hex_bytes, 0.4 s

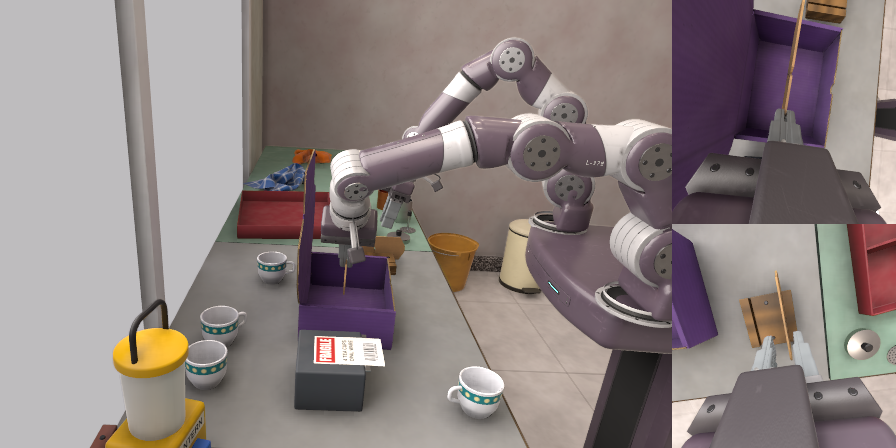R 159 448 1222, -25 97 0, -2 0 100, 26. L 44 399 871, 2 86 50, 100 1 -6, 2. Base. Camera 566, 2 36 93, 100 -6 0

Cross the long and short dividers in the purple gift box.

7F8804809800800800B8A75F8429D28187FF7CDFFF800800800
